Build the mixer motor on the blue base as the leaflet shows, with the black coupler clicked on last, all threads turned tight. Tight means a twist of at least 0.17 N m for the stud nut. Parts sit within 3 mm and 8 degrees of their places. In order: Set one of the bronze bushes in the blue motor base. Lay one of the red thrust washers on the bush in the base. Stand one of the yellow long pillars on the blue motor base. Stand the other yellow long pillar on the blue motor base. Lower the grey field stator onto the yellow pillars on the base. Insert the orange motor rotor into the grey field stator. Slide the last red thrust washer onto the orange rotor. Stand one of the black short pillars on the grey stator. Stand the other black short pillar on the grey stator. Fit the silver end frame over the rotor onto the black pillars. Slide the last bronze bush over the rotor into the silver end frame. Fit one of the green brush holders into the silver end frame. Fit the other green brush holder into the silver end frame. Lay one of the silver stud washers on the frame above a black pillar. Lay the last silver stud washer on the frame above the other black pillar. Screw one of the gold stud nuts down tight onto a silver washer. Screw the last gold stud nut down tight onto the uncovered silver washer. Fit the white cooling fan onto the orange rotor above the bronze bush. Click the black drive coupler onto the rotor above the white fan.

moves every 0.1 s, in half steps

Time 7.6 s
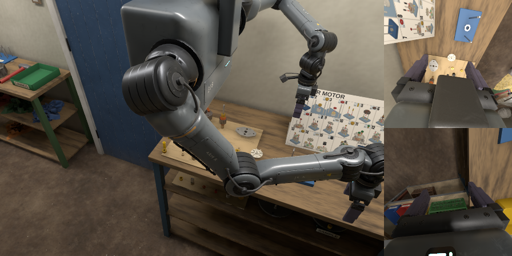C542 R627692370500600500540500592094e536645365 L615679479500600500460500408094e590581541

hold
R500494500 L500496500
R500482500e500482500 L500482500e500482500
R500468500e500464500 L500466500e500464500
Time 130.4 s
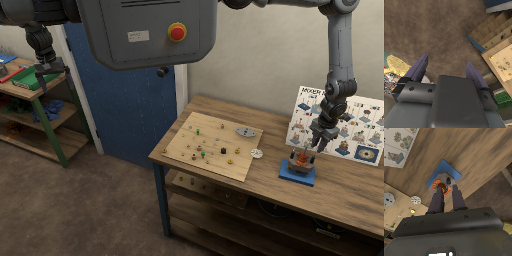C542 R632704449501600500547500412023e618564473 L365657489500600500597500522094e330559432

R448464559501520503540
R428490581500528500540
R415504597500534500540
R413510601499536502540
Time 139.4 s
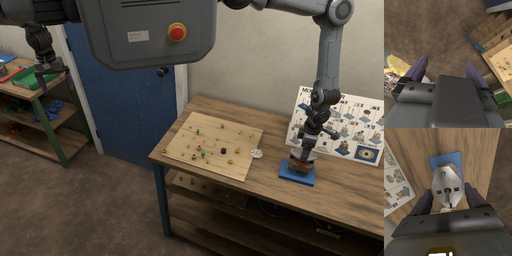C542 R623716452501600500464500407077e616573472 L365657489500600500597500522094e330559432

R474436506500500500460
R439454512
R406480518
R380498524
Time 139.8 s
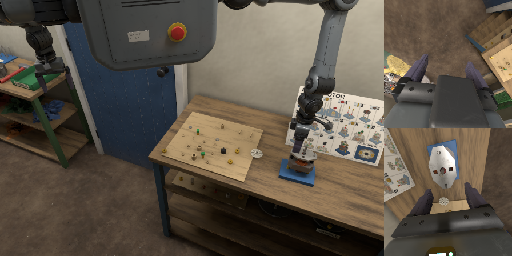C542 R610706455501600500464500407076e618563474 L365657489500600500597500522094e330559432

R370502527
R366506527500502500500
R368510526
R368512528499502502500e483558515
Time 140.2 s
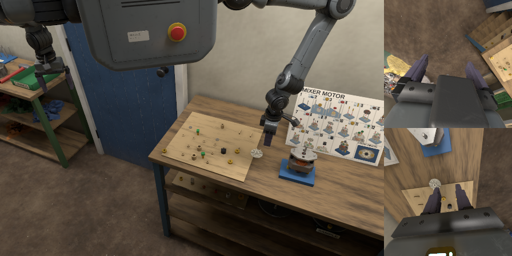C542 R581707461501600500463500407037e616570475 L365657489500600500597500522094e330559432

R368514526e475568524
R369520529e467580523
R371524525
R371526525500502500500
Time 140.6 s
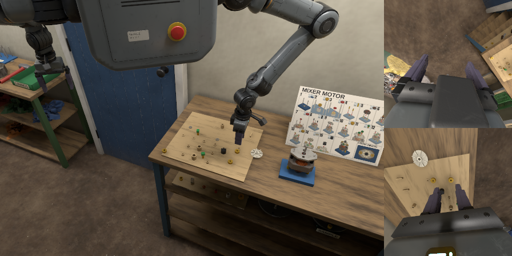C542 R552711467500600500463500407037e609588480 L365657489500600500597500522094e330559432

R370528527
R370530527
R373532526500502500500
R373534526e406588513
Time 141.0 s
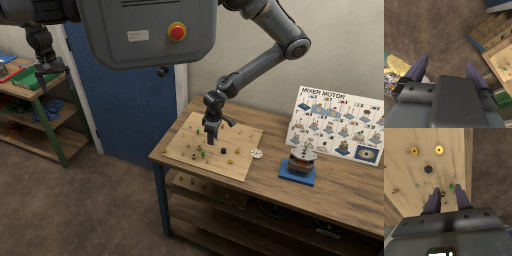C542 R523718473500600500462500408037e593609484 L365657489500600500597500522094e330559432

R373534526e396582511
R372532528e393572504
R371532525500502500500e386564499
R371532525e382552499
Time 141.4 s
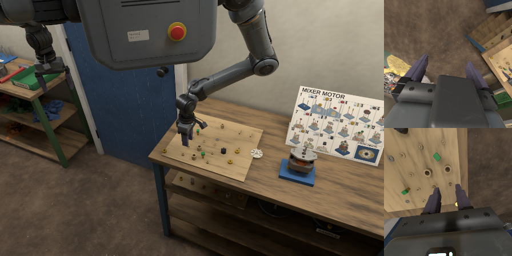C542 R494726479501600500461500408037e568626485 L365657489500600500597500522094e330559432

R375534525e381540501
R395540520e391526503
R418546516
R455544510
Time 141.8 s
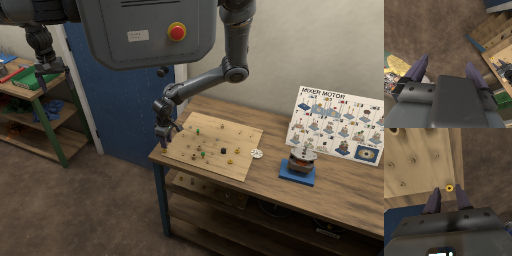C542 R470735484501600500460500408037e543633486 L365657489500600500597500522094e330559432

R485536505
R501520503
hold
hold
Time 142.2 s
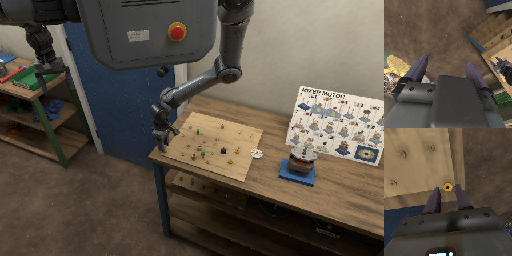C542 R468740485501600500460500408037e539633486 L365657489500600500597500522094e330559432

hold
hold
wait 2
R500514500
R500526500499502502500
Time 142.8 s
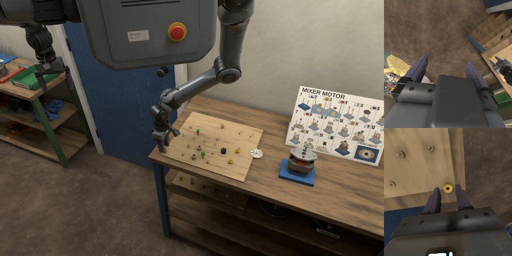C542 R468742485500600500460500408037e538633486 L365657489500600500597500522094e330559432

R499526502
R500520500500500500478
R498512499
hold
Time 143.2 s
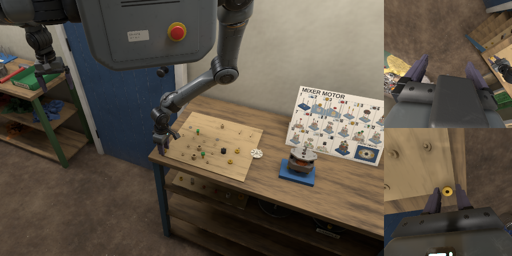C542 R468746485500600500460500408037e536633485 L365657489500600500597500522094e330559432

hold
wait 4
R500500500500500500491
hold
hold
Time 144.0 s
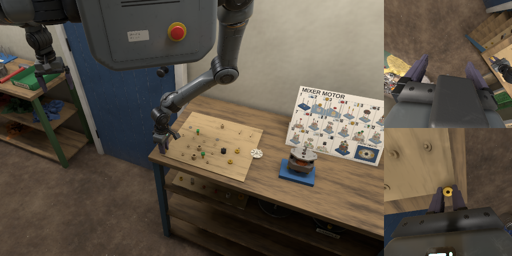C542 R468746485500600500460500408022e536633485 L365657489500600500597500522094e330559432

R500486500
R504466500
R519444497
R540430493e573492506
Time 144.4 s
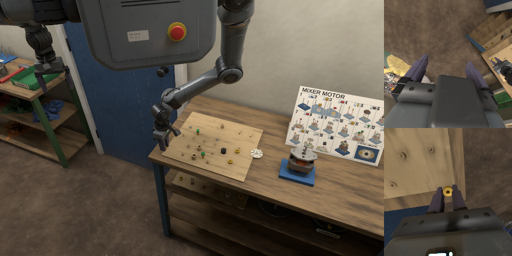C542 R470738484500600500460500408022e542633485 L365657489500600500597500522094e330559432

R575434485e598484503
R606444479e617472498
R623448475
R625450475500498500500
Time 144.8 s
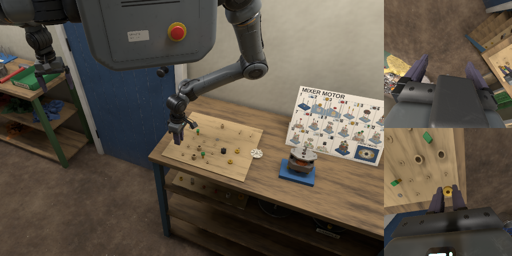C542 R491725480500600500460500408022e566627485 L365657489500600500597500522094e330559432

R623450475
R624450473
R624450473
R624450473500498500500e598402497
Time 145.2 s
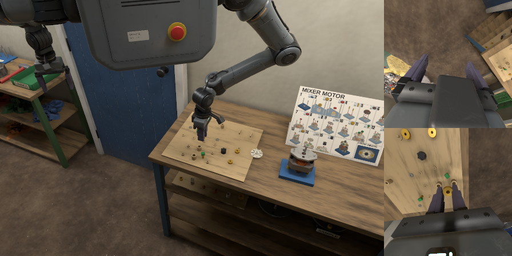C542 R518713474500600500461500408022e592610483 L365657489500600500597500522094e330559432

R623450475e591392494
R622452476
R624454473
R625458475500498500500
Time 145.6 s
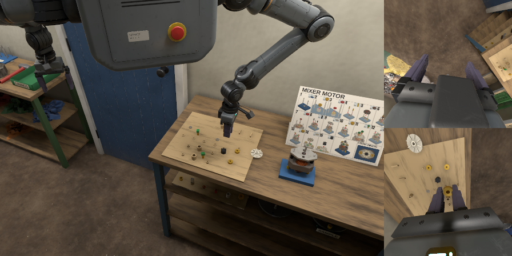C542 R546702468500600500461500408022e610585480 L365657489500600500597500522094e330559431

R627464474
R627470474
R630474473
R630478473500498500500
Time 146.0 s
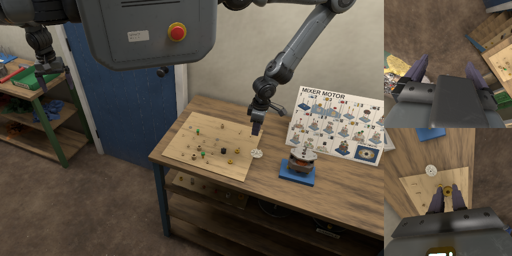C542 R574695462500600500462500407022e618562476 L365657489500600500597500522094e330559432

R630484473
R630490473
R630494473
R627500474
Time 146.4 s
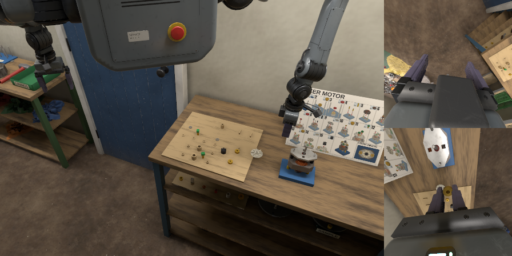C542 R603692456500600500463500407022e618550475 L365657489500600500597500522094e330559432

R606512479501498498500
R579526482
R543534490
R517532496
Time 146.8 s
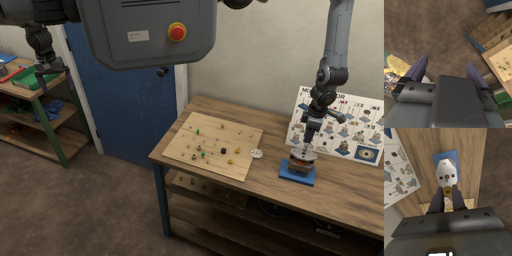C542 R622697452500600500464500407022e618555474 L365657489500600500597500522094e330559432

R504520500
hold
hold
R497500501
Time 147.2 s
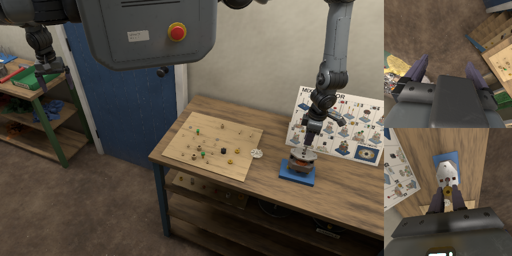C542 R622700452500600500464500407022e618558474 L365657489500600500597500522094e330559432

hold
hold
hold
R504510500499500502500
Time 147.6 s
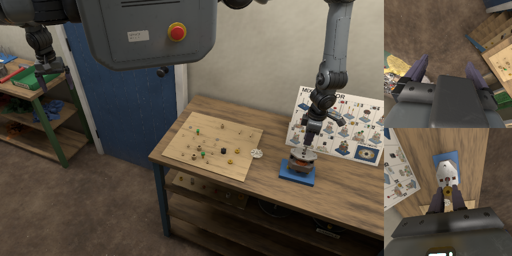C542 R622700452500600500464500407022e618558474 L365657489500600500597500522094e330559432

R507522499498500504500
R504524500
R502522501
R500532500
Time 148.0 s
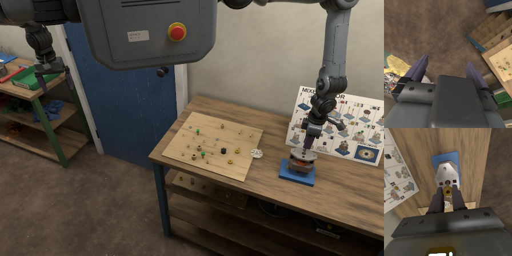C542 R623706452499600500464499407022e618563474 L365657489500600500597500522094e330559432

R500544500
R498542499
R500530500
R500518500
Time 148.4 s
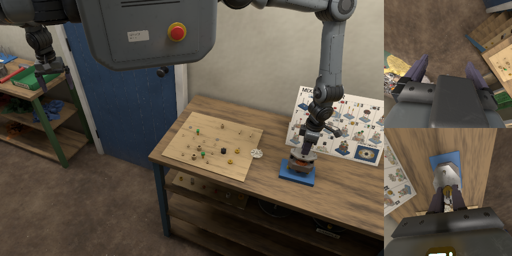C542 R623714452499600500464499407022e617571473 L365657489500600500597500522094e330559432

R500510500
R500506500
R497506501
hold
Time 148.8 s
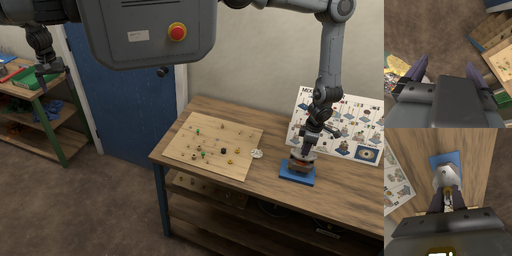C542 R623714452499600499464499407022e616572472 L365657489500600500597500522094e330559432

hold
hold
R499500502499500497500
R501496503
R502496501
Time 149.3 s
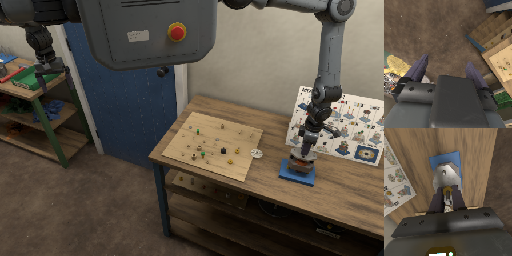C542 R623714452500600499464499407022e617572473 L365657489500600500597500522094e330559432

hold
R498500499
R500504500
R500508500
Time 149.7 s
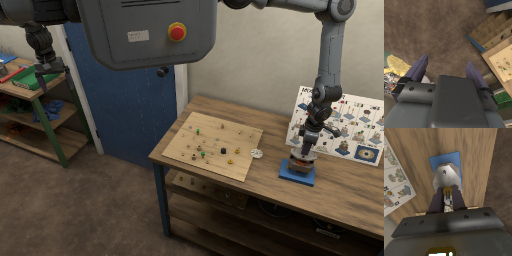C542 R623714452500600499464499407022e617572473 L365657489500600500597500522094e330559432

R497506501
hold
R497506501
hold
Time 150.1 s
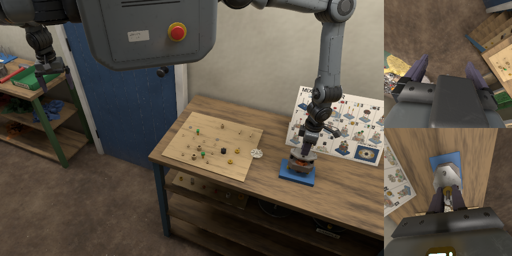C542 R623714452500600499464499407022e617572473 L365657489500600500597500522094e330559432

hold
R496508500498500495500
R496510500497500492500
hold
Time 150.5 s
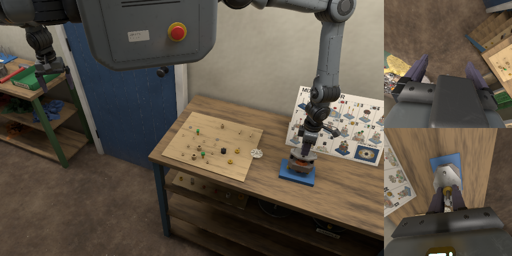C542 R623714452503600498464499407022e616572473 L365657489500600500597500522094e330559432

R495510502
hold
hold
R497502501496500494500
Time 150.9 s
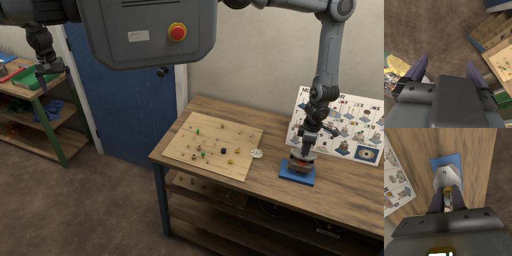C542 R623715452504600497464499407022e616572473 L365657489500600500597500522094e330559432

R500496500492500488500
R503492499
hold
R501502498
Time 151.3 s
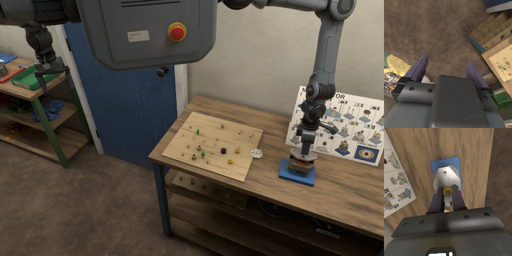C542 R623714452509599494464497407022e617571474 L365657489500600500597500522094e330559432

R500506500
R497506501
R497506501
hold
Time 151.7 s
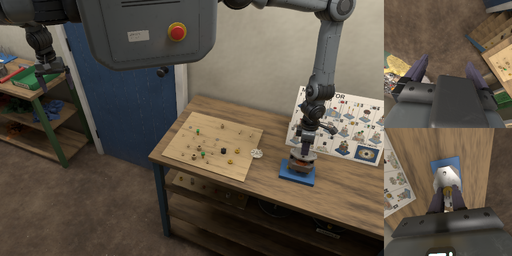C542 R623714452509599494464497407022e616571474 L365657489500600500597500522094e330559432

R497506501
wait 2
R497508501
R497510501
R496512500501500503500
hold
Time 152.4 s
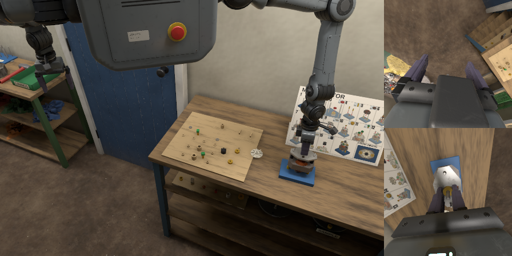C542 R623715452508599494464497407022e616571474 L365657489500600500597500522094e330559432

hold
R497502501506502507500
R500494500510502513500
R503492499507500509500
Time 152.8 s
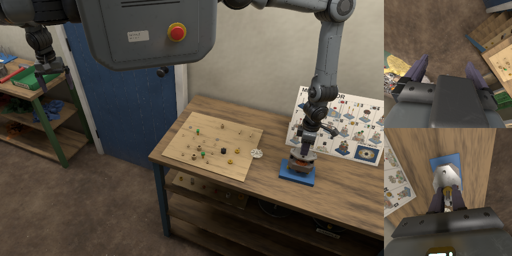C542 R623714452503600498464499407022e617571473 L365657489500600500597500522094e330559432

hold
R498502499
R498506499
R500508500
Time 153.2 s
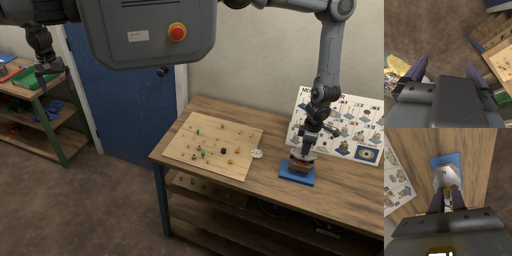C542 R623714452502600499464500407022e617572473 L365657489500600500597500522094e330559432

R497506501
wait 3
R497504501500500500510
R497504501500500500508
hold
hold
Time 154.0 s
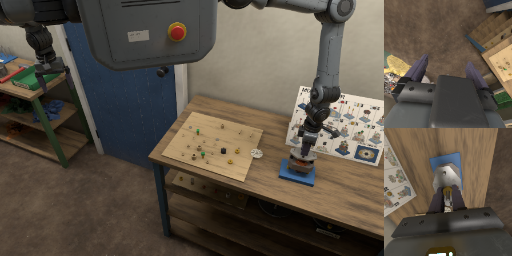C542 R623715452502600499464500407022e616572473 L365657489500600500597500522094e330559432

hold
R500502500
hold
hold
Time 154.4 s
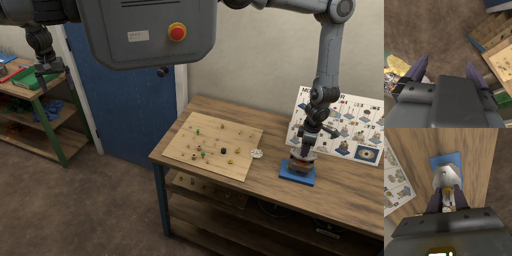C542 R623715452502600499464500407030e616573473 L365657489500600500597500522094e330559432

hold
R500494500499500502500
R500488500501500503500
R502488501503500503500
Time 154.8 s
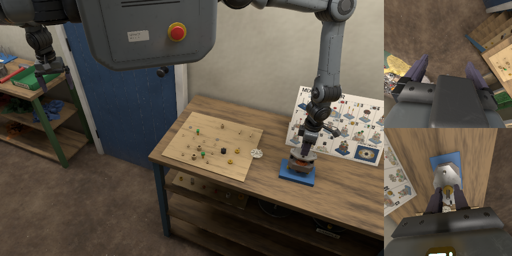C542 R623714452501600499464500407030e617571473 L365657489500600500597500522094e330559432

R501490498
R501494498
hold
hold
R500500500500500500483
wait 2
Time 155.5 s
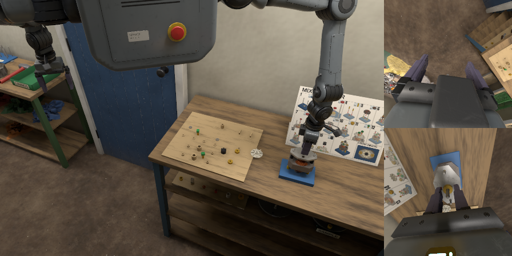C542 R623713452500600500464500407030e617570473 L365657489500600500597500522094e330559432

hold
hold
hold
R500504500
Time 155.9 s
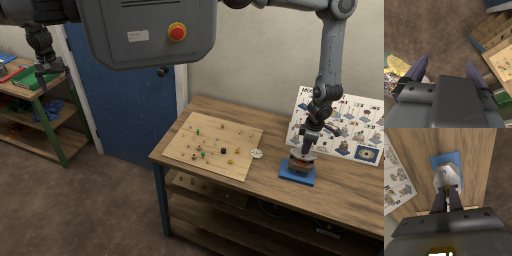C542 R623713452500600500464500407013e617570473 L365657489500600500597500522094e330559432

R498510499
R496516500
R493522501
R491526501
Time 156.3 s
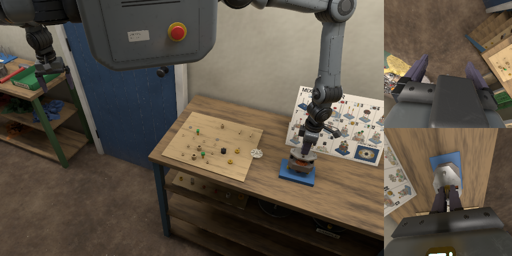C542 R623715452500600500464500407013e616572472 L365657489500600500597500522094e330559432

R490528503
R488530502
Re491528505
hold
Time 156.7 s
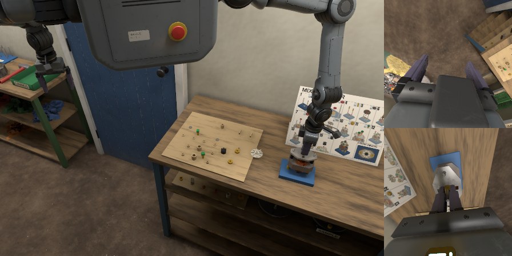C542 R623715452500600500464500407013e616573473 L366657489500600500597500522094e330559432

hold
hold
R490520503
R493510501
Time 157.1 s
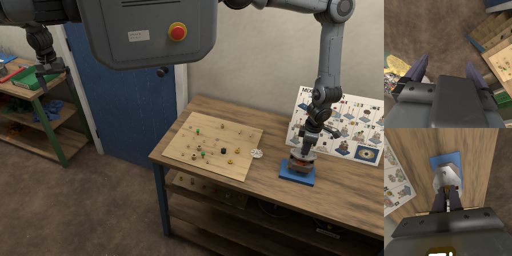C542 R623715452500600500464500407013e616573473 L365657489500600500597500522094e330559432

R496502500
R500494500500500500519
R500492500
hold
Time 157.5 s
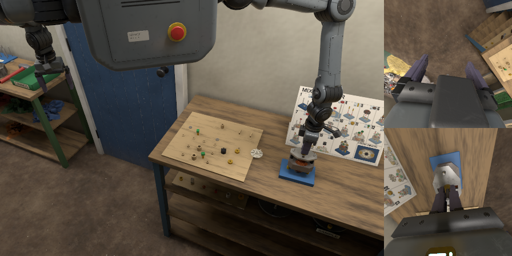C542 R623714452500600500464500407013e616572473 L365657489500600500597500522094e330559432

hold
hold
hold
hold
hold
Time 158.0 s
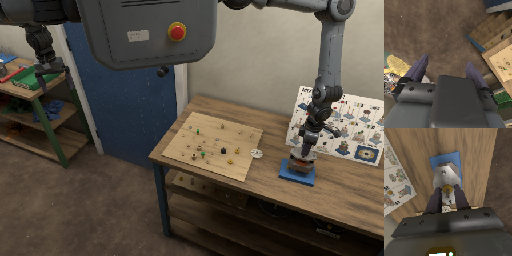C542 R623714452500600500464500407032e616572473 L365657489500600500597500522094e330559432

R500484500
R500466500
R499442502500498500500
R485426505500492500500
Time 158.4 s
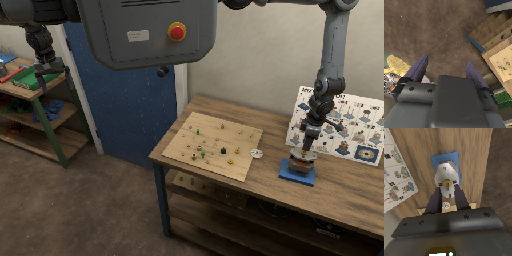C542 R622704452500600500465500406032e618564474 L365657489500600500597500522094e330559432

R459442511500478500500
R426470517499462502500
R394490521499448502500
R376498527500440500500
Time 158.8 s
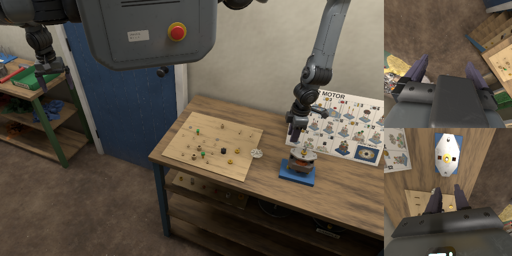C542 R604697456500600500497500400032e618555474 L365657489500600500597500522094e330559432

R369502529500436500500
R369502531499434502500
R369500529499434502500
R369500529502434501500
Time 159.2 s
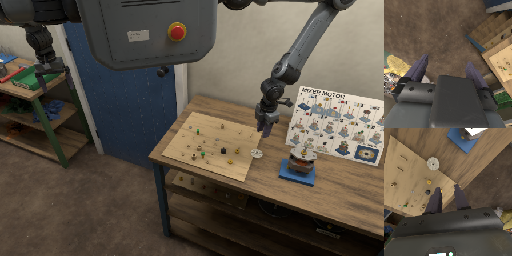C542 R574697463500600500546500411032e618562476 L365657489500600500597500522094e330559432

R369502529502432501500
R369504531500434500500
R369512531500434500500
R372524528500432500500e447610539
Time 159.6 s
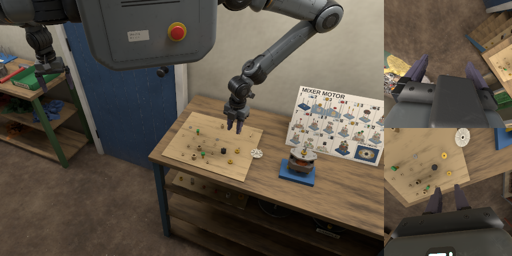C542 R545699470500600500584500446032e612580479 L365657489500600500597500522094e330559432

R379544526500432500500e429616547
R387562527500434500500
R403584521498440499500
R421600518500446500500
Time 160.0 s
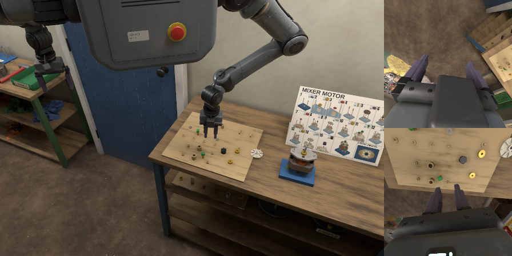C542 R522715476500600500600500493032e594605489 L365657489500600500597500522094e330559432

R446602510499458502500
R469596507499474502500
R488572504500488500500
R496542500500496500500
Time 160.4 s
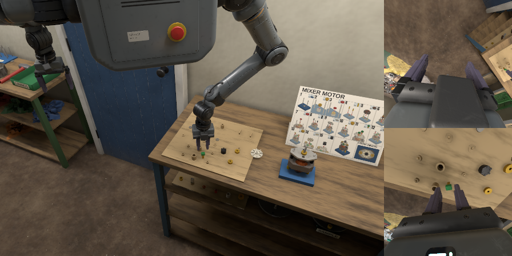C542 R515734477500600500599500511032e580617491 L365657489500600500597500522094e330559432

R500518500
R500506500
hold
hold
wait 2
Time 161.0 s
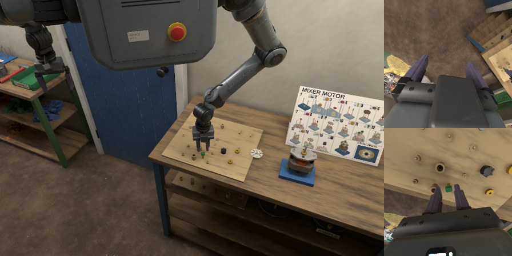C542 R515735477500600500599500511032e578618491 L365657489500600500597500522094e330559432

hold
R502512501
R502524501501500498500
R500526500
